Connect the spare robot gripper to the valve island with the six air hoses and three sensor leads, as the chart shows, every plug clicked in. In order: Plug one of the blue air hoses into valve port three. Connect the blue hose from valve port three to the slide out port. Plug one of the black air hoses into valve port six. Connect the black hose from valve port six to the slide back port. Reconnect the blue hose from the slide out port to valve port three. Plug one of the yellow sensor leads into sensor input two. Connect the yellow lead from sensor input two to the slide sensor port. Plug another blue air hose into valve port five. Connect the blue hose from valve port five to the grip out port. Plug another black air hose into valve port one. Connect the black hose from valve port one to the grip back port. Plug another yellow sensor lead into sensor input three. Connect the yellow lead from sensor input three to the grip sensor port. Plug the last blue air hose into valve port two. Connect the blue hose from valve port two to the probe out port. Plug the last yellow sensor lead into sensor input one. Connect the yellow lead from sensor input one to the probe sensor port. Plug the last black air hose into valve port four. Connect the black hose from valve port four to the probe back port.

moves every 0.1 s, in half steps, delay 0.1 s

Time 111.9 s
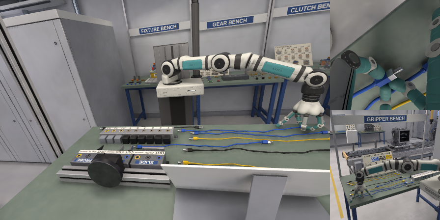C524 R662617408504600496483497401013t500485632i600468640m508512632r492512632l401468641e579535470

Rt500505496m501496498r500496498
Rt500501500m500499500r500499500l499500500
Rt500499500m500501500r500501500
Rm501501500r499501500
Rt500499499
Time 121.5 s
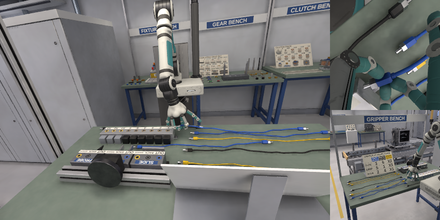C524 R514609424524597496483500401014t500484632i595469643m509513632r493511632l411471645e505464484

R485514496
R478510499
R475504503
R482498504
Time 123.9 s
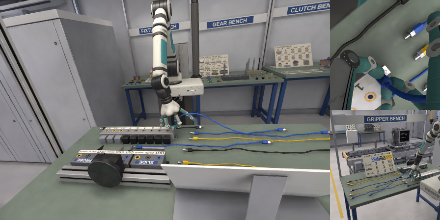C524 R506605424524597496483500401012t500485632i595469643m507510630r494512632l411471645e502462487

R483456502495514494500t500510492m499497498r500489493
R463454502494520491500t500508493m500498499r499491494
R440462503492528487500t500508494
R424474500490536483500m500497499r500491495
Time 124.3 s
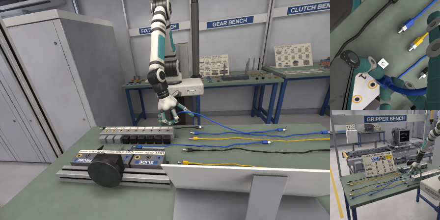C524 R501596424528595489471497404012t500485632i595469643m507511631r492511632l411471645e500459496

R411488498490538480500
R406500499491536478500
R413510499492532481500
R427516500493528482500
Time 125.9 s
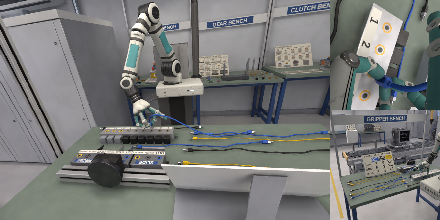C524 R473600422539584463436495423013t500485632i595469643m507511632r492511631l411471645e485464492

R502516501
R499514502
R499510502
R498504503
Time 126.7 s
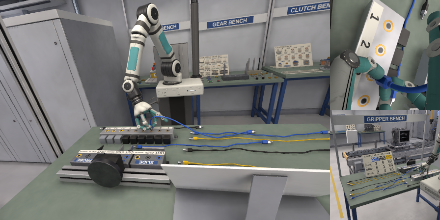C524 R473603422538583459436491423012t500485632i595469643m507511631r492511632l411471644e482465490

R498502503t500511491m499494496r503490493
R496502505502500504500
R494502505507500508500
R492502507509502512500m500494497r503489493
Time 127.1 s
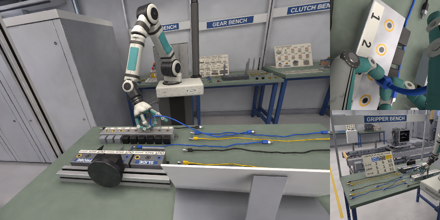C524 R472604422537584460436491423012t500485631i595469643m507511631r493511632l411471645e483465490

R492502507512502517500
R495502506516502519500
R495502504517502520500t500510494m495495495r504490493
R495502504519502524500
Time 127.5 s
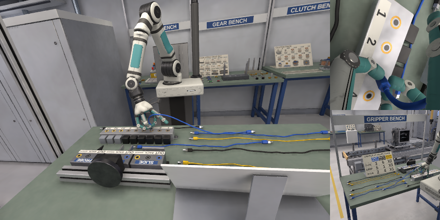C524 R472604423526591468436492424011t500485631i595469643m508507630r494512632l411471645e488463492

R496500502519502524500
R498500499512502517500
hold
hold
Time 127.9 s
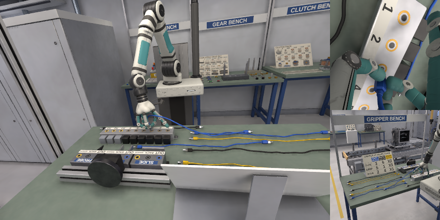C524 R471604424513597478436491424007t500488630i594469643m506506628r495512631l411471645e491462492

hold
hold
R502502501509500512500
R503502500519500524500
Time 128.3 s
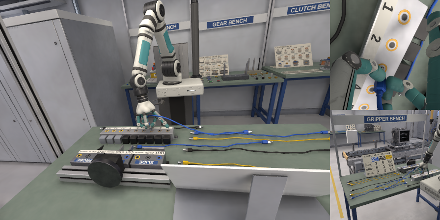C524 R471604424510598480436491423007t500488630i594469643m506506628r495512631l411471645e492462491

R507504498523500530500
R505506496521500528500
R501504498513500520500
hold
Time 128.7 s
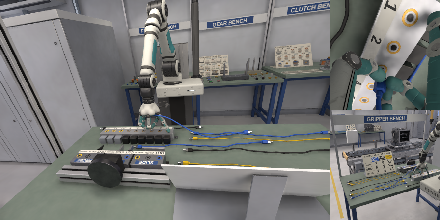C524 R472605423492599494438490422006t500488630i594469643m506506628r495512631l411471645e497463487

hold
Rt500508495r504490494
hold
hold
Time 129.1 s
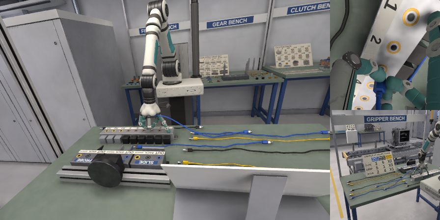C524 R472605423491599494438490422006t500489630i594469643m506506628r495512632l411471645e497463487

Rm496497498
R498502503502500504500t500511492i501500499m494495496r506487491l499500500
R502502504505500514500t500516486m492492491r508483485
R503504502504500518500i500500499m491492491r509482485
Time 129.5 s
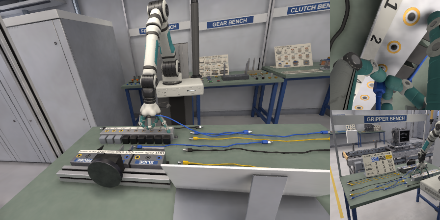C524 R472605423487599496439488422004t500490630i596469642m506503627r496512632l410471644e498463487

R503508502503500512500t500516486i497501502l501500500
R500516503t500512490i494501503m491493492
R500522503t500513490
R502522504i494501503m490492491r509487487
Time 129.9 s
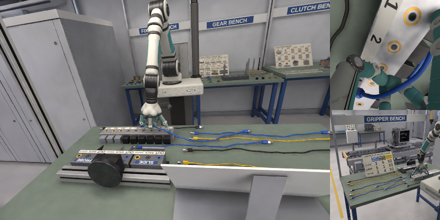C524 R472605423486599494439487422000t500494628i597469641m506503627r496506630l411471645e498463487

R502520504t500513489i493502504l500500501
R501498498502500501500t500513488m489491490r510487487
Rr510486487
Rt500514487i495502502r510486486l501500500
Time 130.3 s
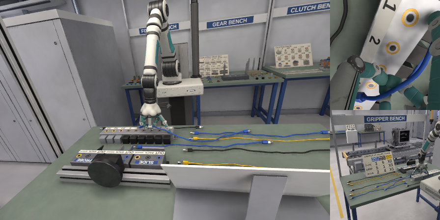C524 R472605422489599493438488422000t500494629i593470644m506503629r496506631l410471645e497463487

R499500502i497501501m489491489
hold
R498500503t500512488i498500501m490492490r509488487l498499499
Rt500502495i506498497m497500496r502497494l489497494
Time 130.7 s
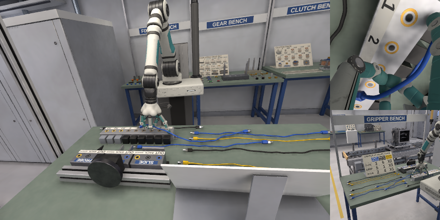C524 R472604422488599494439488422000t500494629i593470643m506503629r496505631l410471645e498463487

R497496500t500497501i511496494m499504502r499501500l483495490
R495490496t500490504i512496492m504509504r495507502l483495489
R492484494t500494504i513496490m502507505r497505502l486495489
R492480494t500493502m503508503r497506501l491497492
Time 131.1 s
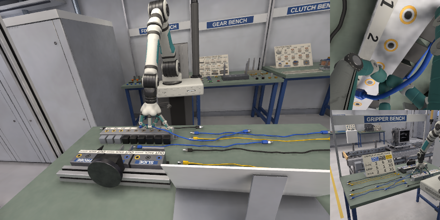C524 R471603421487599495439487422010t500487632i605466635m509509632r492510632l392465634e498463488

R492480494t500493500i507498494m503508501r495507500
R492482494t500490500m505509500r492510500l498499498
R494486495t500489500i502499498m506509500r490513500
Rt500489500m507509500r489514499
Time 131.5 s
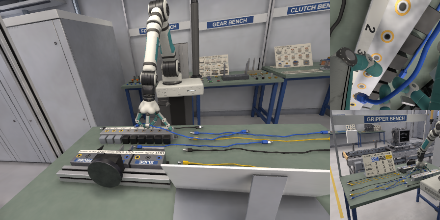C524 R470599420486599494439487422032t500476632i612464630m513519632r485520632l387463629e498462489

Rt500489503m507509503r489515502
Rt500489507m507510507r489515507
Rt500491510m506508510r491513511
Rt500491510m505507509r498503510
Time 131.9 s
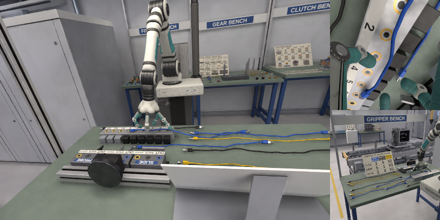C524 R470599420486599494439487422066t500462640i613463629m522530639r472539639l387463629e498462489

Rm505506508r501498508
Rm503504504r503496504
R498500503
Rt500498500
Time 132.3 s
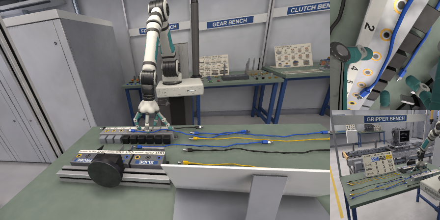C524 R470599420486599495439487422073t500457646i613463629m526536646r473537646l387463629e498462489

hold
R500498503
Rt500503498m499498498r501499500
R495494504500498500500t500505497m497497496r503497497
R485490506501494498500t500505496m497496495r504495495
R471484508502490497500t500505494m497496494r503496494
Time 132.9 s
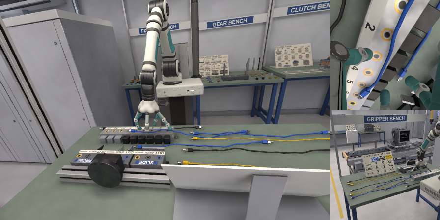C524 R469599420486599495440487421067t500459644i613463629m524533643r475534645l387463629e498462490

R460480510504486495500t500505493m497495493r503496493
R450482513503482492500t500504494m497496494r502496494
R445488513504480491500t500504494m497496494r503496493
R444494515506480492500t500506496m497496496r504494495
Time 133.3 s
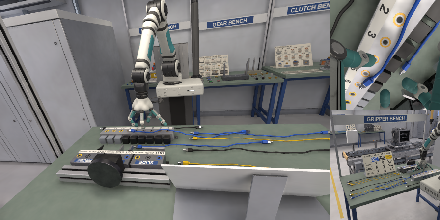C524 R459595423493600496450493413052t500466635i613463629m520527635r480528635l387463629e494462491

R444498515505480494500t500508498m497496498r503496497
R449502514505482494500t500507499r503496499
R453502512503484492500t500505500m497496500r503496500
R466500509502488494500t500498500m497496500r503496500
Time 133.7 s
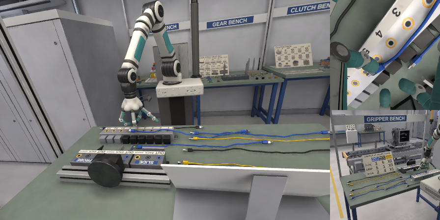C524 R449596425498600499461498408040t500474632i613463629m517523633r483523632l387463629e488464490

R477500508501492498500t500498500
R489498504t500501500
R498498503500498500500t500504499m499499499r501499499l501501501
Rt500501500m499500500r500499500l500501500
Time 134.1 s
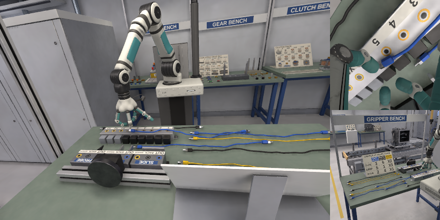C524 R445596426500600499466499406034t500474632i613463629m514520633r486520632l387463629e486464489

Rt500501500m500500501
Rm500500501l499500500
hold
R502502501m500500499r500501500
R503524500500506500500
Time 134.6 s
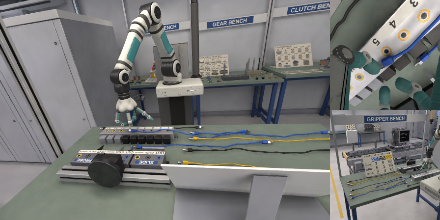C524 R445596426500600499466499406033t500476632i613463629m514520633r485519632l387464629e486465489

R504550498500510500500
R503556500500508500500
R502546501
R500530503
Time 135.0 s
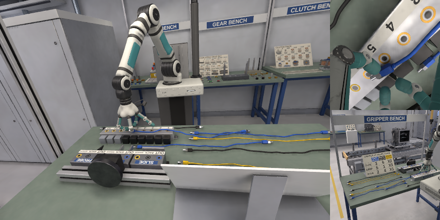C524 R445606425500600500462500408033t500476632i613463629m514520632r485520632l387464629e483469483

R500518503
hold
hold
Rt500501501m500499501r500499501
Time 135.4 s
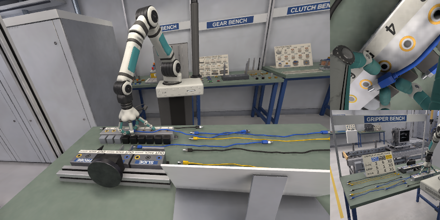C524 R445609426500600500462500408033t500476632i613463629m514520632r486520632l387464629e482469482

Rt500504501m498496501r502497501
Rm497496500r503496500
Rt500505500m497496500r503496500
Rt500505500m497496500r503496500
R499500502t500504500m497496500r503496500
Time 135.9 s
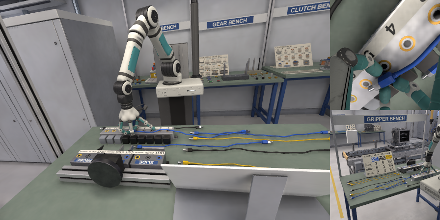C524 R445609425500600500462500408023t500481632i613463629m511515633r488516633l387464629e482469482

Rt500504500m497496500r503496500
Rt500505500m497496500r503496500
Rt500501499m499499499r500499499
Rt500503497i498501502m498497497r502497497l502500501
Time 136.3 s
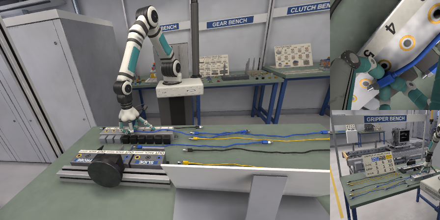C524 R445609425500600499462499408014t500485633i613463629m509512633r491513633l387464629e482469482

Rt500506495i494502505m497495495r503495495l505501504
Rt500507494m496494495r504494495l506502505
Rt500507495i494502505l506502505
Ri494502505l506502505
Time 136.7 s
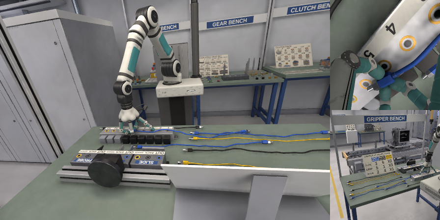C524 R445609425500600500462500408013t500486631i608465633m508512631r492512631l392465633e482470482

Rr503495497l506502505
Ri494502505l506502505
hold
Rt500506496i496501503m498496497r502496497l504501503
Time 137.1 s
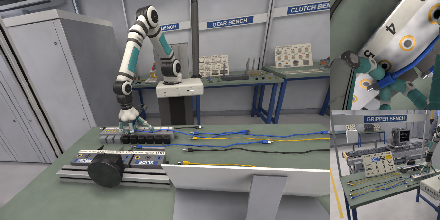C524 R445609426500600500462500408013t500486632i607465635m508512631r492512632l395465636e482469482

Rt500502499i499500501m499498499r501498499l501500501
Rt500499500i501500499m500501500r500501500l499500499
hold
Rt500499499m501501499r499501499l502501502
Ri501500499l503502503
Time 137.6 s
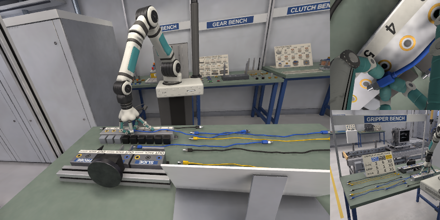C524 R445609426500600500462500408016t500484632i607465635m508513632r491513632l395465636e482470482

Rt500498500m502502500r498502500
Rt500493500i502499498m504505501r496505501l501501501
Rt500492500i503499497m505506501r495506501l494499495
Rt500495501i504499497l493499494
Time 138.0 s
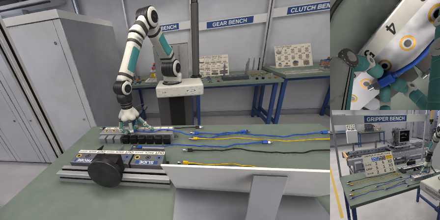C524 R445609426500600500461500408024t500479632i607465634m511516632r489516632l395465636e482470482

Ri507498493l493499494
Ri507498493
hold
R503496500i504498496
